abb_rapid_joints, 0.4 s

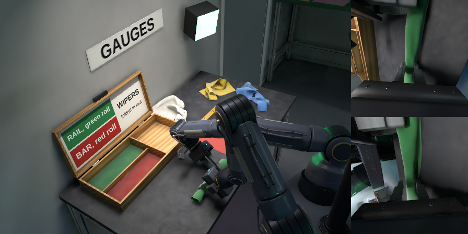R joints -29 92 -54 45 -143 -114 85, 458 -55 29, -79 -7 -61, 61 5 -79, 31. L joints -35 53 -9 129 -129 39 68, 434 70 30, 61 6 -79, -78 -6 -62, 20. Torso joints 493. Base. Camera -66 760 1068, 53 -59 -62, -78 -63 -7
T_ROB_R: MoveAbsJ [-29.5,91.8,-54.0,44.7,-142.6,-114.4,85.5], vmax, fine, tool0;
T_ROB_R: g_MoveTo 31.5;
T_ROB_L: MoveAbsJ [-35.2,52.7,-9.4,128.9,-128.9,38.8,68.0], vmax, fine, tool0;
T_ROB_L: g_MoveTo 20.4;
Set_torso [493.1];
Set_base [0.0,0.0,0.0];

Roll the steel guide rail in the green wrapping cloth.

T_ROB_R: MoveAbsJ [-25.8,87.7,-43.4,40.5,-151.7,-113.7,90.7], vmax, fine, tool0;
T_ROB_R: g_MoveTo 40.5;
T_ROB_L: MoveAbsJ [-36.2,50.7,-12.5,126.1,-121.3,29.1,59.5], vmax, fine, tool0;
T_ROB_L: g_MoveTo 13.6;
